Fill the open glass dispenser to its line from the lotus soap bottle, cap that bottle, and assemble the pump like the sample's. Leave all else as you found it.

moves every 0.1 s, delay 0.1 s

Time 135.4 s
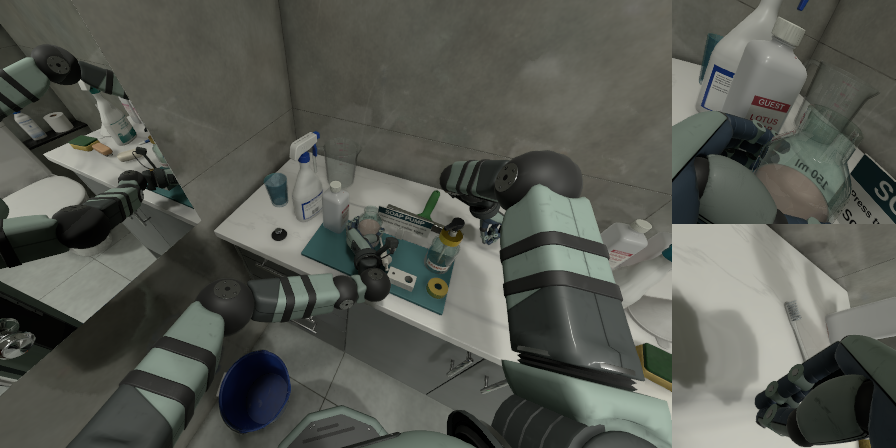C548 R608638357503597475599501514000t512535605i520541605m506542605r492535551e567552311 L524629363552526582584500446061t513495605i517422606m503421605r490421602e456597289 E488548

hold
hold
hold
hold
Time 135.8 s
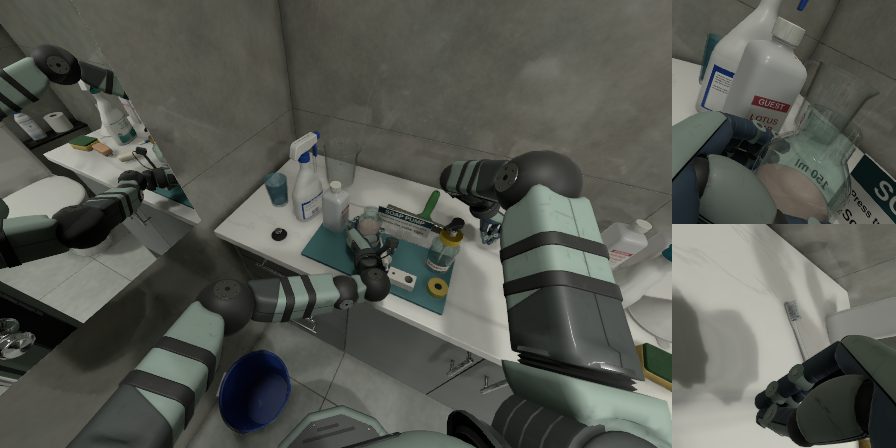C548 R608638357503597475599501514000t512535605i520541605m506542605r492535551e567552311 L524629363552526582584500446061t513495605i517422606m503421605r490421602e456597289 E488548

hold
hold
hold
hold
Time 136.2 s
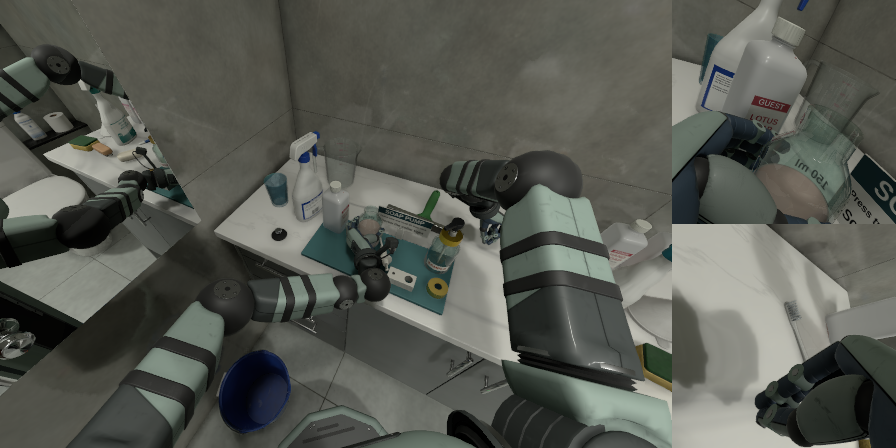C548 R608638357503597475599501514000t512535605i520541605m506542605r492535551e567552311 L524629363552526582584500446061t513495605i517422606m503421605r490421602e456597289 E488548

hold
hold
hold
hold
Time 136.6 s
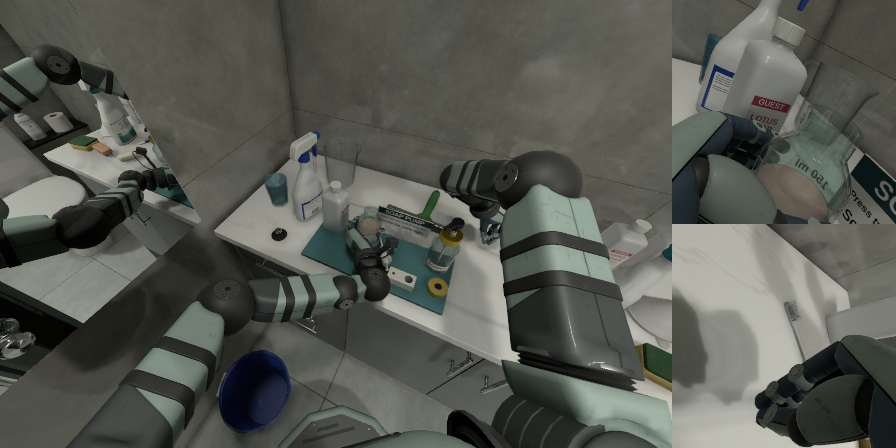C548 R608638357503597475599501514000t512535605i520541605m506542605r492535551e567552311 L524629363552526582584500446061t513495605i517422606m503421605r490421602e456597289 E488548

hold
hold
hold
hold
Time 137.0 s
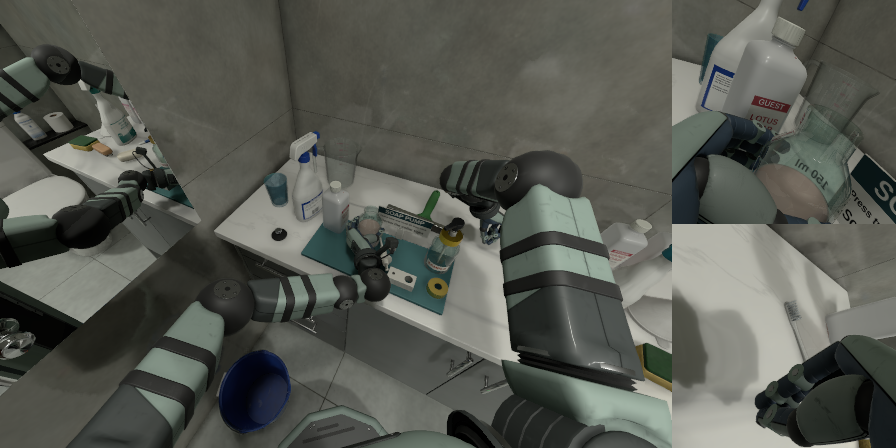C548 R608638357503597475599501514000t512535605i520541605m506542605r492535551e567552311 L524629363552526582584500446061t513495605i517422606m503421605r490421602e456597289 E488548

Lm501509500r500504500
hold
hold
hold
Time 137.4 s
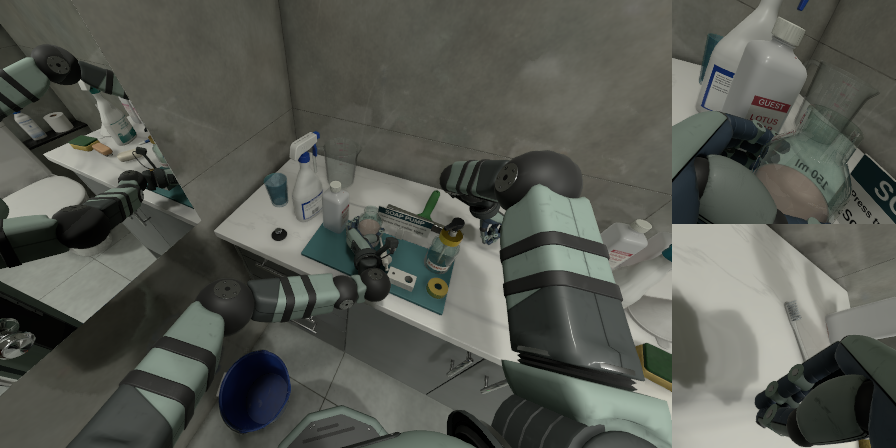C548 R608638357503597475599501514000t512535605i520541605m506542605r492535551e567552311 L524629363552526582584500446061t513495605i517422606m503421606r490421602e456597289 E488548

hold
hold
hold
hold
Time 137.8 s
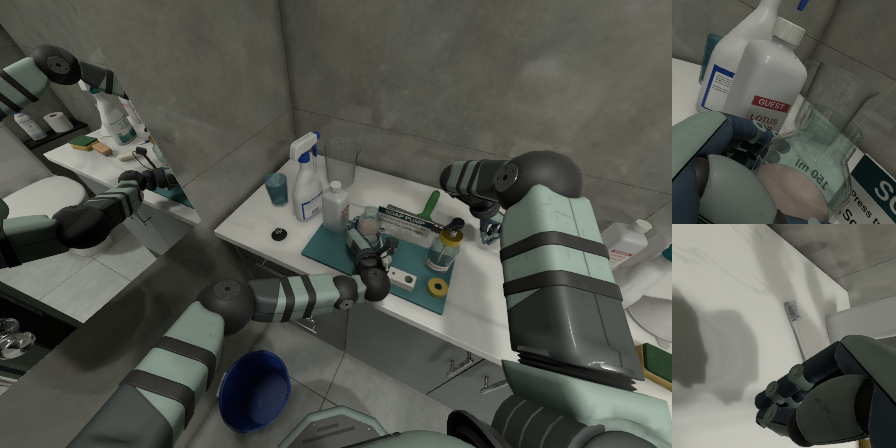C548 R608638357503597475599501514000t512535605i520541605m506542605r492535551e567552311 L524629363552526582584500446061t513495605i517422606m504421606r490421602e456597289 E488548

hold
hold
hold
hold
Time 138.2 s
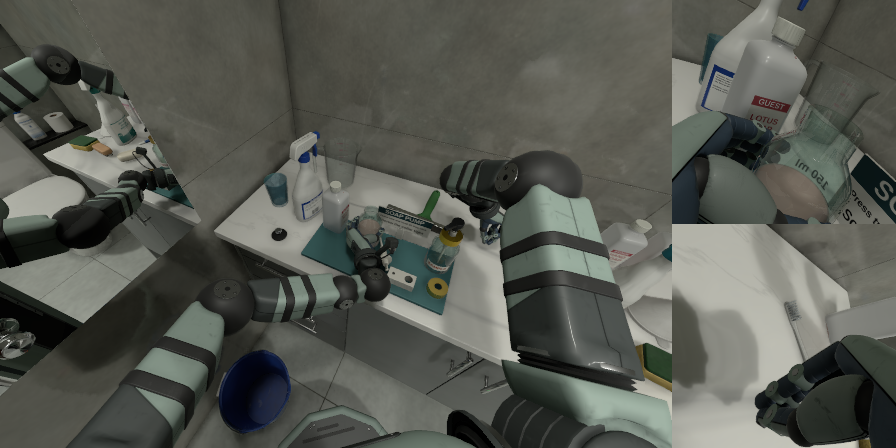C548 R608638357503597475599501514000t512535605i520541605m506542605r492535551e567552311 L524629363552526582584500446061t513495605i517422606m504421606r490421602e456597289 E488548

hold
hold
hold
hold
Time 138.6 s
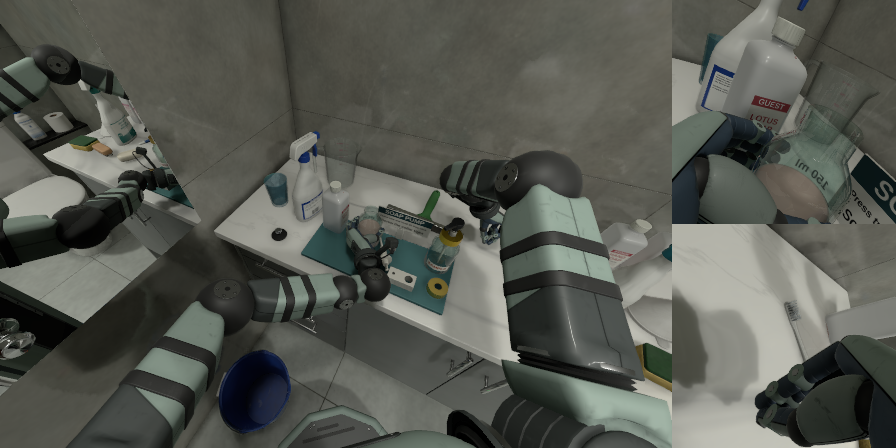C548 R608638357503597475599501514000t512535605i520541605m506542605r492535551e567552311 L524629363552526582584500446061t513495605i517422606m504421606r490421602e456597289 E488548

hold
hold
hold
hold
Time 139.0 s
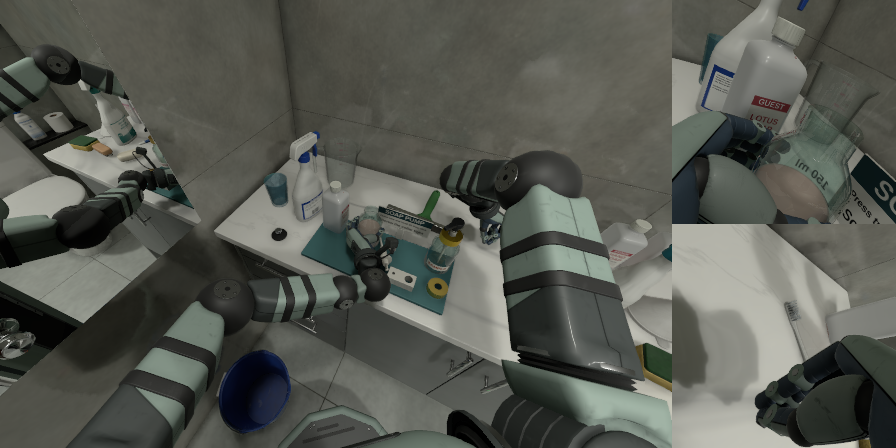C548 R608638357503597475599501514000t512535605i520541605m506542605r492535551e567552311 L524629363552526582584500446061t513495605i517422606m504421606r490421602e456597289 E488548

hold
hold
hold
hold
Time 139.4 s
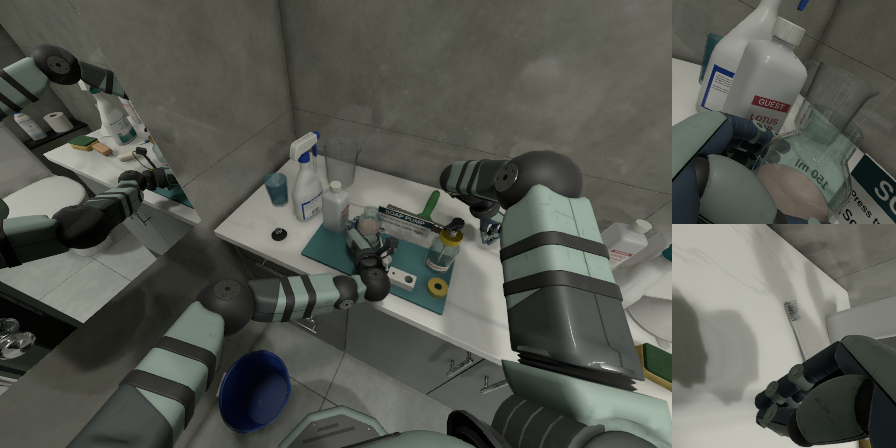C548 R608638357503597475599501514000t512535605i520541605m506542605r492535551e567552311 L524629363552526582584500446061t513495605i517422606m504421606r490421602e456597289 E488548

hold
hold
hold
hold
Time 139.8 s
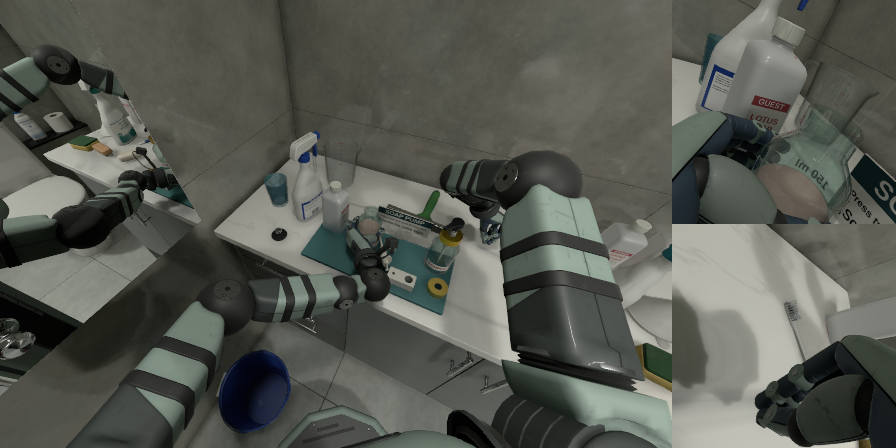C548 R608638357503597475599501514000t512535605i520541605m506542605r492535551e567552311 L524629363552526582584500446061t513495605i517422606m504421606r490421602e456597289 E488548

hold
hold
hold
hold
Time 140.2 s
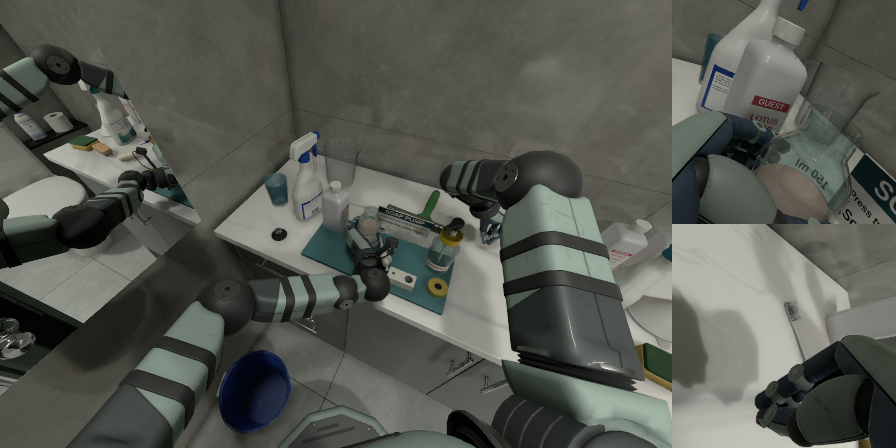C548 R608638357503597475599501514000t512535605i520541605m506542605r492535551e567552311 L524629363552526582584500446061t513495605i517422606m504421606r490421602e456597289 E488548

hold
hold
hold
hold
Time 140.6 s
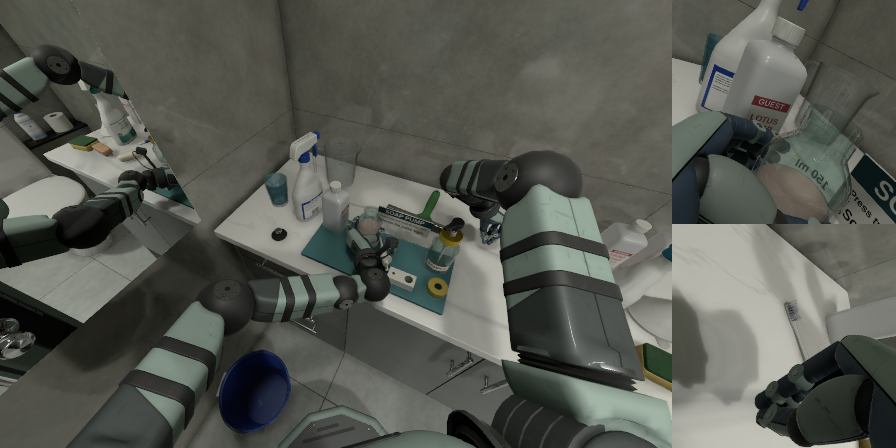C548 R608638357503597475599501514000t512535605i520541605m506542605r492535551e567552311 L524629363552526582584500446061t513495605i517422606m504421606r490421602e456597289 E488548

hold
hold
hold
hold
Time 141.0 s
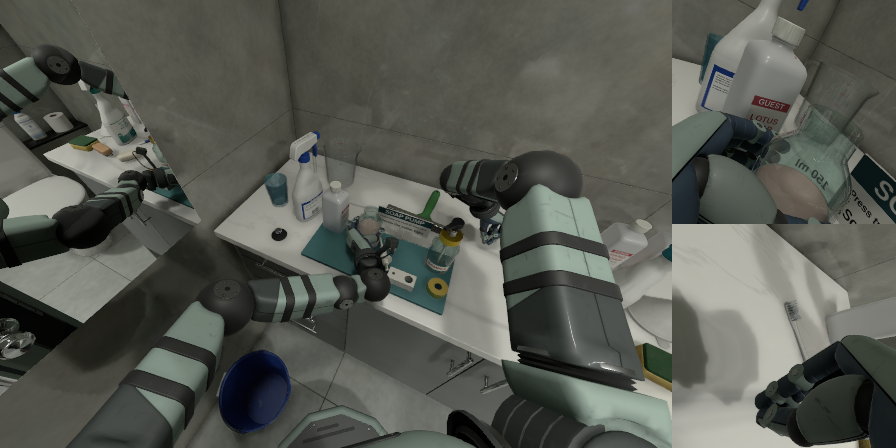C548 R608638357503597475599501514000t512535605i520541605m506542605r492535551e567552311 L524629363552526582584500446061t513495605i517422606m504421606r490421602e456597289 E488548

hold
hold
hold
hold
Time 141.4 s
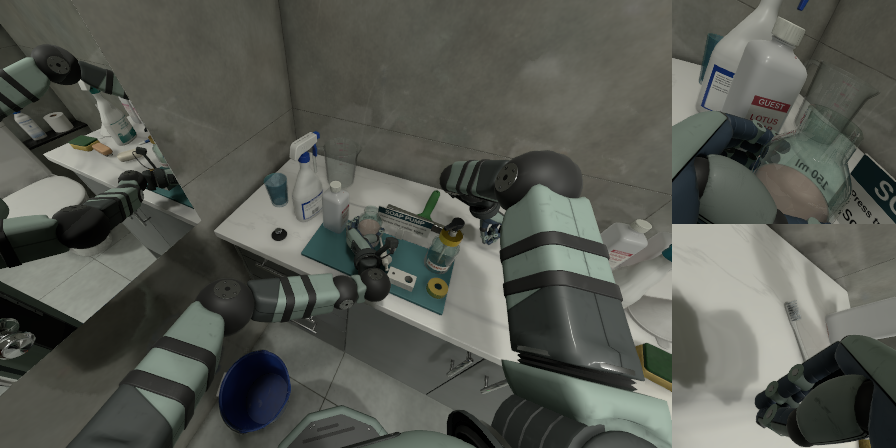C548 R608638357503597475599501514000t512535605i520541605m506542605r492535551e567552311 L524629363552526582584500446061t513495605i517422606m504421606r490421602e456597289 E488548

hold
hold
hold
hold
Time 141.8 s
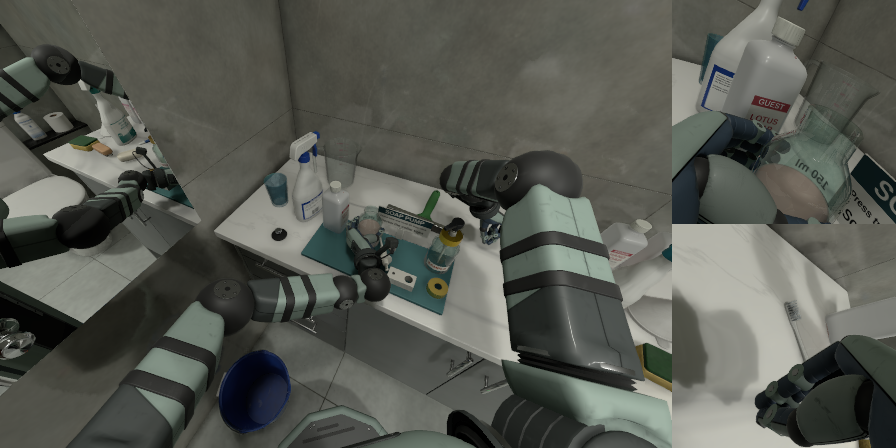C548 R608638357503597475599501514000t512535605i520541605m506542605r492535551e567552311 L524629363552526582584500446061t513495605i517422606m504421606r490421602e456597289 E488548

hold
hold
hold
hold
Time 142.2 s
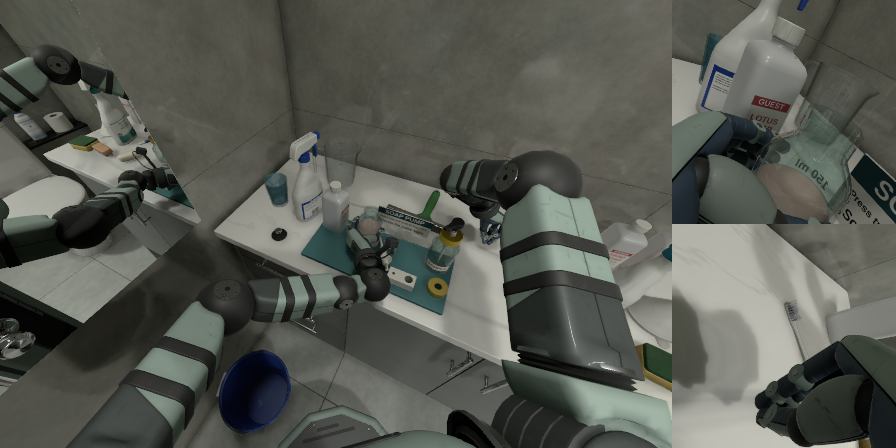C548 R608638357503597475599501514000t512535605i520541605m506542605r492535551e567552311 L524629363552526582584500446061t513495605i517422606m504421606r490421602e456597289 E488548

R503490494501492501500 L499498499t500482499i500508501m500506500r500503501
R508482488502483502500t500500499i500503500m500503500r500500501 Lt500494500i500503500m500502500r500501500
R510475482503476503500t500492500i501510501m500510501r500499503 L499497498t500501500i500499500m500499500r500499500
R508472478504472504500t500487500i500512500m501515500r500499504
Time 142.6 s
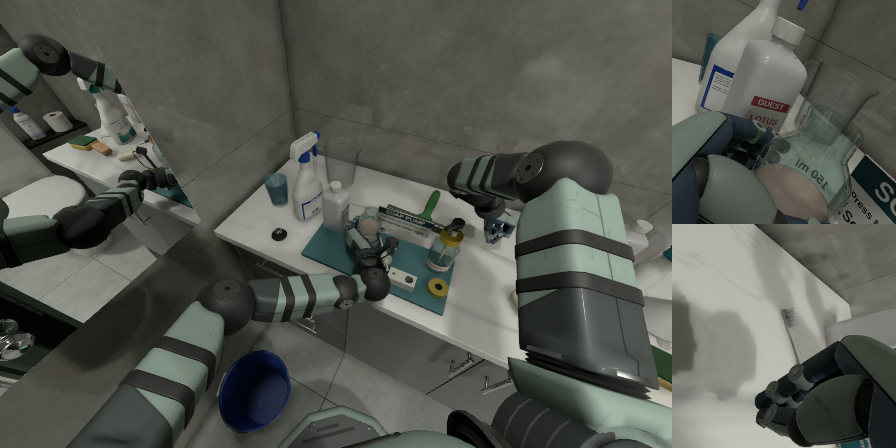C548 R610635354504597477597502525000t512534604i520541605m506542605r492535551e573545307 L524629363552526582584500446062t513496605i517421606m503421606r490421602e456597289 E488548

R502471476504471504500i500514500m500513500 L499496498i500499500m500499500r500499500
R497473474503471504500t500492500r500500502 L499496498t501500500i500499500m500499500r500499500
R491477474503471504500i499506500 L499496497t501502500i500497500m500497500r500497500
R486480474504471505500 L498497496t501508500i500496500m500493500r500494500
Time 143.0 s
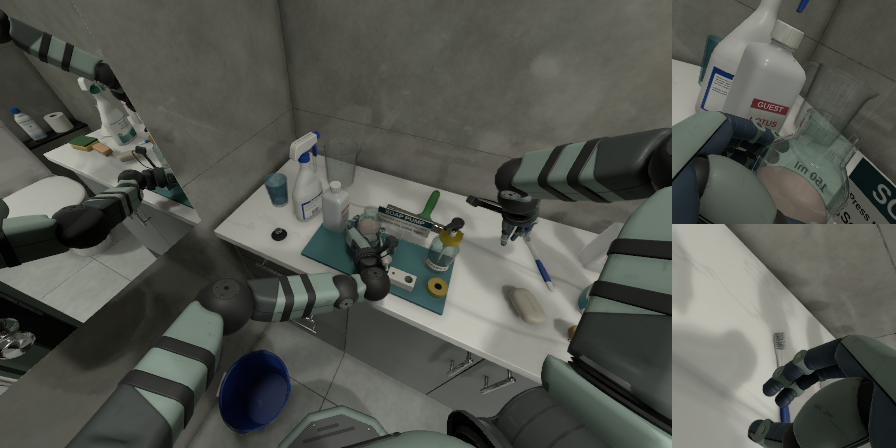C548 R611624346506599485579505562021t512523604i520555605m506557605r492534555e587527288 L524628363552526582584500446066t512498604i517420606m503419606r489420602e455597290 E488548

R482484476504473504500 L495496492t500512499i500493499m500492500r500493500
R481488479503475503500e502481467 L492495488t500509499i500494499r500493500
R478492481502475503500e473471483 L489493487500504500500r500497500
R474492481502473504500e460469491 L484492489500511500500m500500499
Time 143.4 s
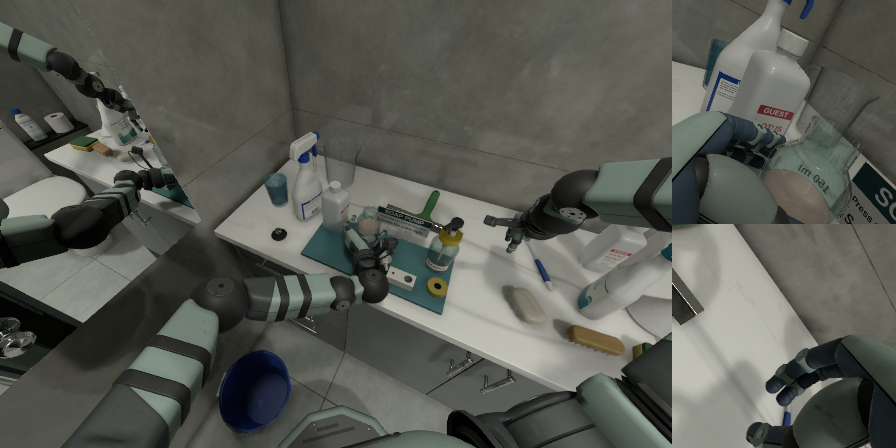C548 R604618337505600493548504588024t513521604i520558605m506557605r492534555e595519269 L522627361552526582584500446081t513508604i517412605m503411606r489412602e452596291 E488548

R469493479503473505500e466478494 L481491491500517500500m500501500r500501500
R466494479504476505500e476486495 L481489493501519500500i501500500
R467498478503482503500e478490500 L487491494501515500500i500501500m500501500
R470501477e472491506 L495495496500508500500
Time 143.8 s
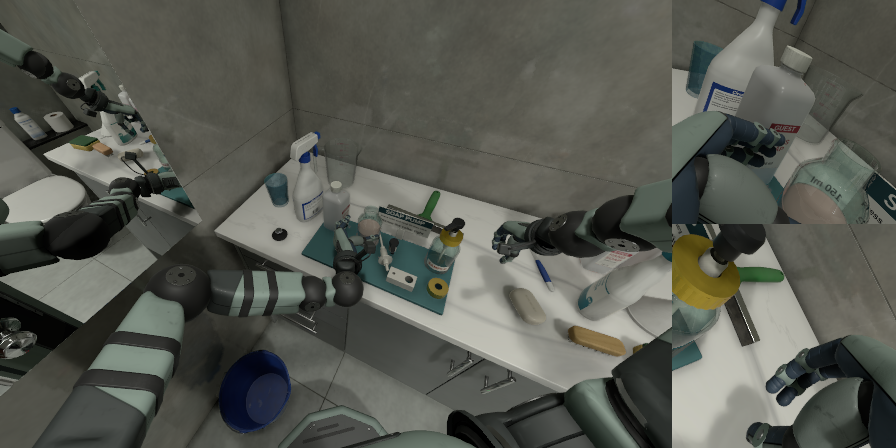C548 R591615328501600499510501599024t513521604i520558605m506557605r492534555e579508265 L516622356569525567570501428081t513509604i518413605m503412605r489412602e435587292 E488548

R474492480502492498500e463488502
R480473487505484492500e456485489 L499500500
R481460494508476488500e451486483
R476458500509474486500e449490486
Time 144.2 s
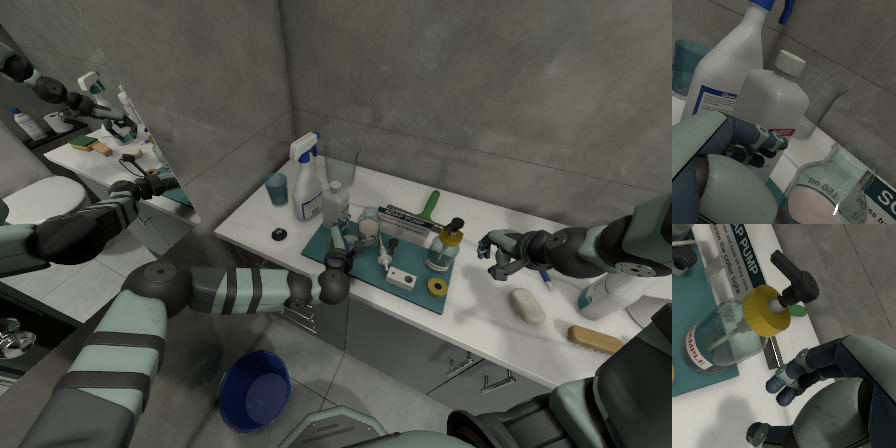C548 R581608322508600505491495599024t513521604i520558605m506557605r492534555e561502261 L515622356572526564566500425081t513509604i517416606m503412605r489412602e433587291 E488548

R470465507508474486500e448497496
R464474514508474486500e449503506
R460486517508473486500e458508513
R457496518509473486500e472508514
